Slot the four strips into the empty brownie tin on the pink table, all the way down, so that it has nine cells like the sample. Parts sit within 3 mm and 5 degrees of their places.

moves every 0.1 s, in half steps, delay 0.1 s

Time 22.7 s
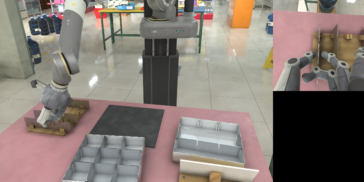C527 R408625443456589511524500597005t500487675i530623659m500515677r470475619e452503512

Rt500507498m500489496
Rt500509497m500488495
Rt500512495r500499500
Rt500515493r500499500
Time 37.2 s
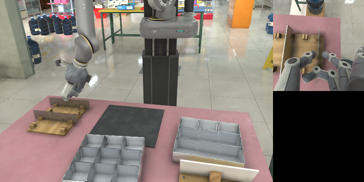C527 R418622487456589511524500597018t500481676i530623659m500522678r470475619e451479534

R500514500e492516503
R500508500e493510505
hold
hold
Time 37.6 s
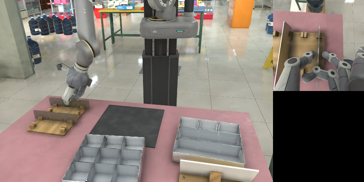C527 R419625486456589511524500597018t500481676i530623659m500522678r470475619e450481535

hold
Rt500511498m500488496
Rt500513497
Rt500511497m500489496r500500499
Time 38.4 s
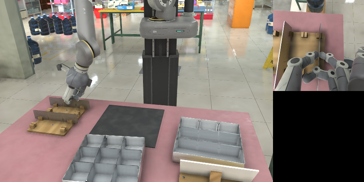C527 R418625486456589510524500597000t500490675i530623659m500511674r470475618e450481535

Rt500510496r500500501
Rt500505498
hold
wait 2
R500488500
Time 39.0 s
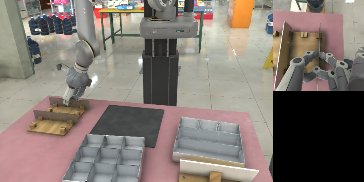C527 R418625486456589510524500597000t500490675i530623659m500511674r470475619e450481535

R500476500
R502458500
R504442500
R504424498500498500500e528444523
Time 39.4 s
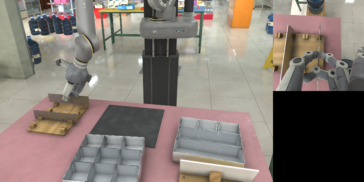C527 R419616486455589510524501597000t500490675i530623659m500511674r470475619e453474537

R511414495502494502500e534440526
R532416485503486506500e545436511
R553422471503478512500e555438494
R572434463502476516500e557446478
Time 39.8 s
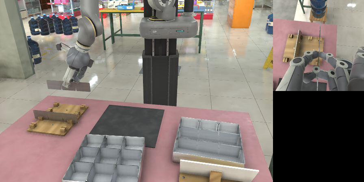C527 R425598483450586506513501599000t500490675i530623659m500511674r470475619e463460540

R583450458502476518500e552460463
R587466455502476520500e547474451
R589476453502476522500e544486444
R593482453500476520500e540496440
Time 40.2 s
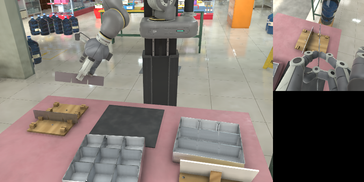C527 R444589473437578496494500600000t500490675i530623659m500511674r470475619e474454530

R593486453498476518500e537502437
R593492453498474516500e534506439
R594496451499474512500e534510443
R592498451499476506500e531510451
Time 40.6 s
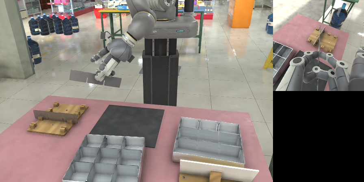C527 R462587464431570484477500597000t500490675i530623659m500511674r470475619e480454520

R591500453500476502500e529508457
R591500453500474500500e526510460
R591500453500474500500e526510464
R591500453500476500500e528512465
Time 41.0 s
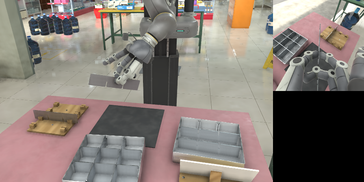C527 R485586452434569469456499590000t500490675i530623659m500511674r470475619e488457508

R592500451500476498500e528512465
R592498451500474498500e526512466
R589498453500474500500e526516466
R589500453498474500500e526518466
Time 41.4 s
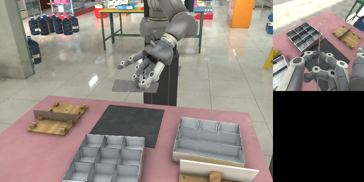C527 R506586441442569457440499580000t500490675i530623659m500511674r470475619e495460500

R592500451498474498500e525518468
R591500453502474496500e521518472
R589500453505474494500e512520477
R589504453509474491500e504522480
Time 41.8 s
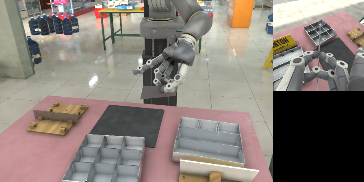C527 R527587430452571448426499567000t500490675i530623659m500511674r470475619e500464493

R588508451513474489500e498526480
R588510451515474488500e494532477
R588514451516474486500e493540475
R586524451518474486500e495550469
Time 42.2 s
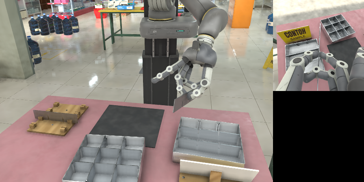C527 R547590420468580449414499552000t500490675i530623659m500511674r470475619e500471488

R581534452517474488500e500558464
R575546456515474490500e504568460
R564560462513476491500e506574460
R545566474509480495500e506568466
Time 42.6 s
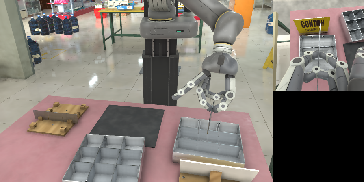C527 R563598411481587455407499537000t500490675i530623659m500511674r470475619e501482481

R524562486504488496500e502556476
R510546497
R500530500500498498500
R498514500
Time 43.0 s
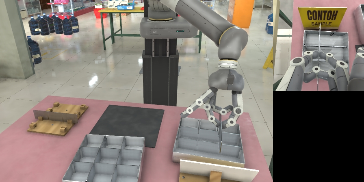C527 R568610409486589457405499530000t500490675i530623659m500511674r470475619e503494475

hold
hold
R500498502
hold
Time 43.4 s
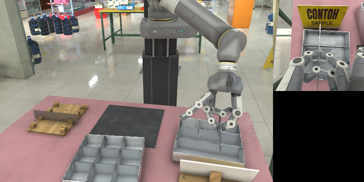C527 R568611409487589457404500529000t500490675i530623659m500511674r470475619e503495475

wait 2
R500504500504500498500
R502508500510500497500
R502508500
R500508500
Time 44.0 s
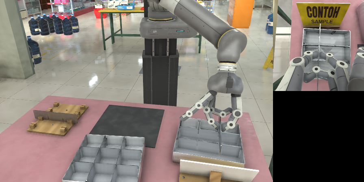C527 R568613409488591461404500529000t500490675i530623659m500511674r470475619e503496474

R500510502
R500510500
R500510498
R500510498
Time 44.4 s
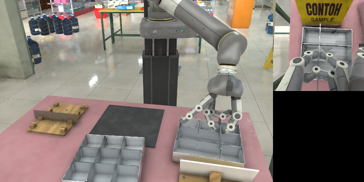C527 R568615409488591461404500529000t500490675i530623659m500511674r470475619e503498474

R500510500498500502500
R500510502496500502500
R500510502496500502500
R500510502496500502500
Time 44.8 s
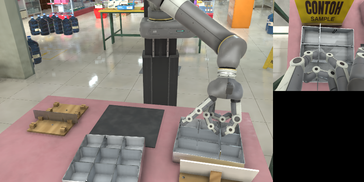C527 R568618409487591460404499529000t500490675i530623659m500511674r470475619e504499473

R502510502496500502500e502512496
R502510504496500502500
R500510502
R500510502496500500500
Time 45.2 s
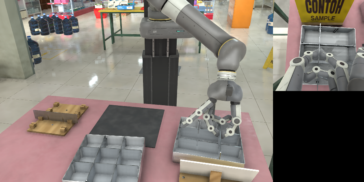C527 R568620409486589457404499529000t500490675i530623659m500511674r470475619e505501472

R500510502
R500510502
R500510500
R500510500
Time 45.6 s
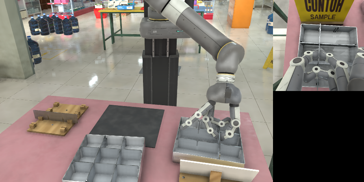C527 R568623409486589456404500529000t500490675i530623659m500511674r470475619e505503472

R500510500
R500510502
R500510502
R500510500
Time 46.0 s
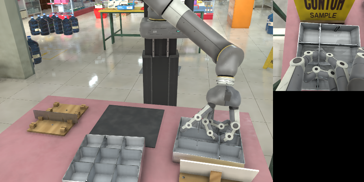C527 R568625409486589456404500529000t500490675i530623659m500511674r470475619e506504472

R500508500
hold
hold
hold
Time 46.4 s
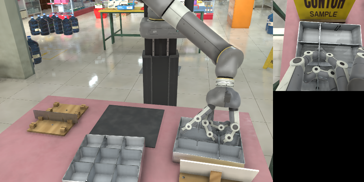C527 R568626409486589456404500529000t500490675i530623659m500511674r470474619e506505471

Rt500491501m500505499r500501501
hold
Rm500505499
Rt500496500m500506500r500501503
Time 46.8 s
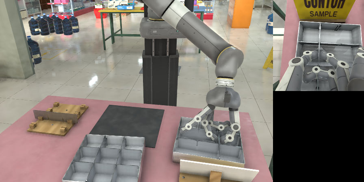C527 R568626409486589456404500529007t500484676i530623659m500514673r470475618e506505471

Rm500508501
Rr500501504
Rr500502505
hold
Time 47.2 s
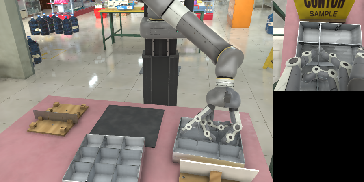C527 R568626409486589456404500529018t500480677i530623659m500522674r470474619e506505471

hold
Rr500501503
Rr500501502
Rr500500501
Rr500500499
R500494500
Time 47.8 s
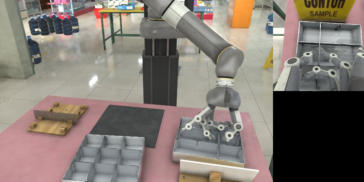C527 R568626409486589456404500529018t500481675i530623659m500522674r470474619e506505471

R500480500r500500499
R496454502498502502500m500500501e493470509
R489436505498506502500m500499502e490454515
R467426511494514503500r500500501e488438523
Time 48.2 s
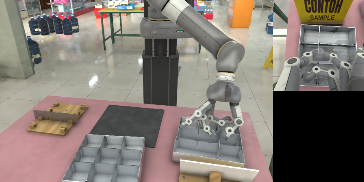C527 R567617410485588455405500531018t500481675i530623659m500523675r470475619e504498473

R444428518489522505500m500499502e485430529
R425440526485524509500m500500502e487434531
R412456531481526510500e489442529
R406472532481528512500e496454524
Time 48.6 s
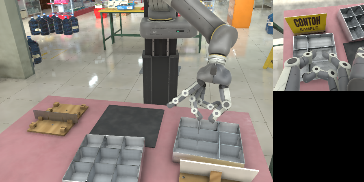C527 R551603415473582449412500547018t500481675i530623659m500522678r470475619e501484480

R402480530480528514500e502464518
R400486532482528516500e503474512
R400490532484528514500e501482510
R400496532489528513500e497486510
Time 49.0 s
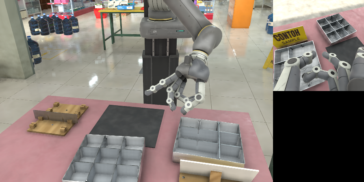C527 R532600421457572446422500562018t500481675i530623659m500522678r470475619e500478483

R398498532491530509500e489490513
R398498532495530506500e478490516
R398500532500528504500e472490519
R398500532502528502500e467490523
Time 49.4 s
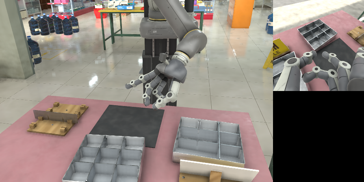C527 R506599428441566454439500579018t500481675i530623659m500522678r470475619e494474488

R400502532500528500500e465490527
R398500532500528500500e467492527
R398500532502526502500e467494527
R400500530500526500500e467494527
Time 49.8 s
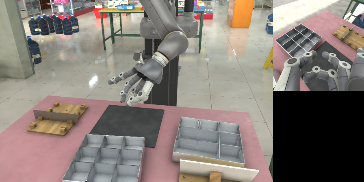C527 R484599435433566468456499590018t500481675i530623659m500522678r470475619e486472494

R400500530500528500500e465496529
R398498530500528500500e465498531
R398500530502526496500e464498533
R398502530503526492500e458496540
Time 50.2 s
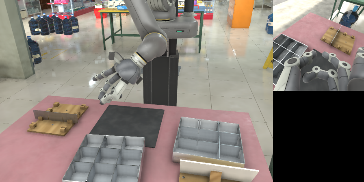C527 R464599441428567481474500596018t500481675i530623659m500522678r470475619e480472499

R398504532503526486500e453500547
R398506532502528480500e448502555
R396508529500528476500e446508559
R398514530500526476500e446516557
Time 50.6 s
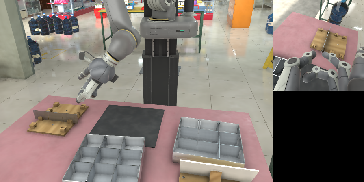C527 R438601449436577499497499600018t500481675i530623659m500522678r470475619e467472512

R400520530499524476500e446528551
R403532528496526477500e449538543
R411542527496526481500e453550531
R431552521497520486500
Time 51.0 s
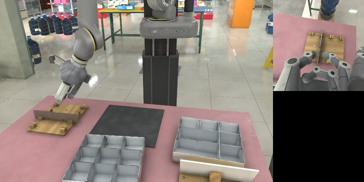C527 R417608455451587509517499598018t500481675i530623659m500522678r470475619e456481521

R456554514499512492500
R479544508498506498500
R494528501
R500512500
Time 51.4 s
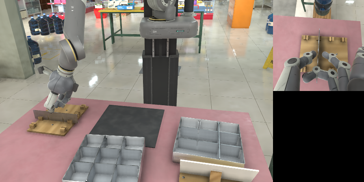C527 R411618457456589511523499597018t500481675i530623659m500522678r470475619e452489521

R500502500500500500500
hold
hold
hold
R502506500
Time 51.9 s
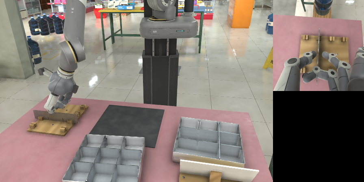C527 R411618457456589512523499597018t500481675i530623659m500522678r470475619e452489521

R502514500
R500522500498500500500
R500526500e492520499
R502522500e492520501
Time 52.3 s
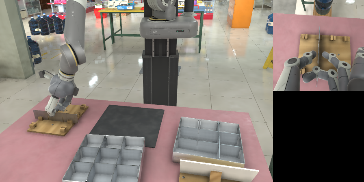C527 R411622457456589511524500597018t500481675i530623659m500522678r470475619e451491520

R502516500e496514498
hold
hold
R500500500r500500499
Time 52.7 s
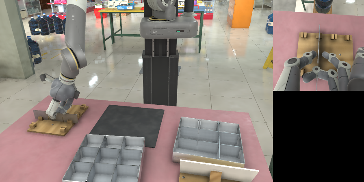C527 R411625457456589511524500597018t500481675i530623659m500522678r470475619e450494520

hold
Rt500502501m500495501
Rt500512497m500488496
Rt500512497m500488496
Rm500488495
Rt500507498m500490496
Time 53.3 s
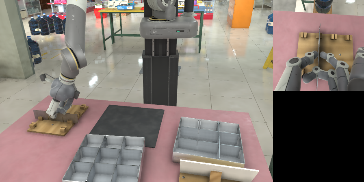C527 R411625457456589511523500597000t500489674i530623659m500512675r470475619e450494520

Rt500510497m500489495
Rt500513495m500489495
Rt500513494
Rt500508496r500500501
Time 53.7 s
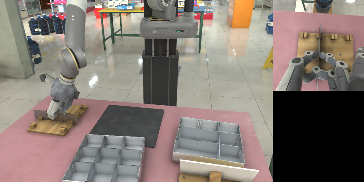C527 R411625457456589511523500597000t500490675i530623659m500510674r470475618e450494520

Rt500506497
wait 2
R502488500
R502474500
R500454500
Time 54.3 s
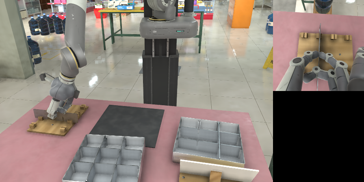C527 R411622457456589511524500597000t500490675i530623659m500510674r470474619e451492521

R500438500
R506422499500496502500e514448520
R517412496502492504500e520440522
R539414490503484510500e533432509
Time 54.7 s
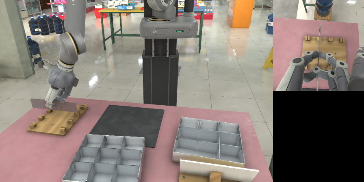C527 R413606457454588509520501598000t500490675i530623659m500510674r470474619e454480525

R560422482504476517500e545430497
R579438474504472521500e552438481
R587456473501472524500e553452469
R591470473501474526500e552464461
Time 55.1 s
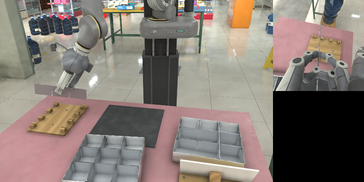C527 R429592452440580499500501600000t500490675i530623659m500510674r470474619e465467522

R593476473500474524500e551476457
R598484470498474522500e547484457
R602488470498472518500e545490456
R602492470499472512500e540492464
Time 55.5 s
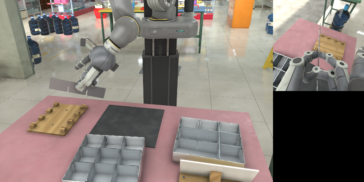C527 R450588445429569484479501598000t500490675i530623659m500510674r470474619e475463513

R602494468499472506500e533494471
R602498470500472502500e529498475
R600500470500470500500e527498477
R600500468500470500500e525500476
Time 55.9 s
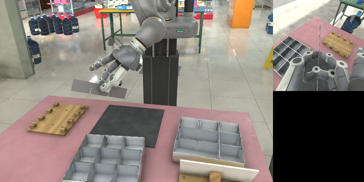C527 R473587439433567468458500591000t500490675i530623659m500510674r470474619e483462507

R602500468500472500500e525504472
R602500470500472498500e525506474
R600498470500470498500e525506476
R600500468500470498500e523508474
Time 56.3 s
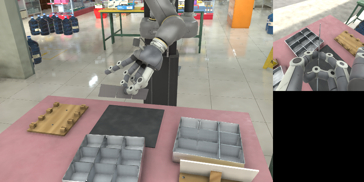C527 R496587432441567454439500579000t500490675i530623659m500510674r470474619e488463501

R600502468502472498500e521512474
R598506468507472495500e514514479
R598506468509470489500e505512486
R596510470514470485500e497516488
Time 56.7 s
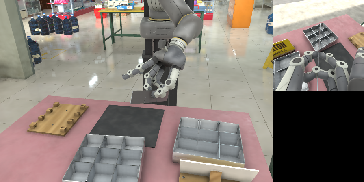C527 R518588424455571446423500564000t500490675i530623659m500510674r470474619e492466496

R592516469518472486500e493522485
R588522469522472486500e492532479
R584530468522472486500e493540473
R577546472520472486500e493554467
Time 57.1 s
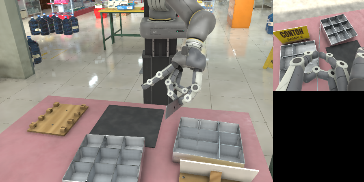C527 R536592419471581450413499548000t500490675i530623659m500510674r470474619e492470492

R571560475519472488500e496566461
R550566481513478491500e498566466
R529564489507486495500e497558472
R510550497502492498500e496542481
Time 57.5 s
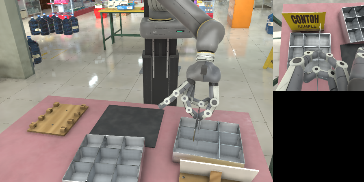C527 R551608414485589457405500531000t500490675i530623659m500510674r470474619e492486483

R502530500500496498500
R498514502
R498504502
hold
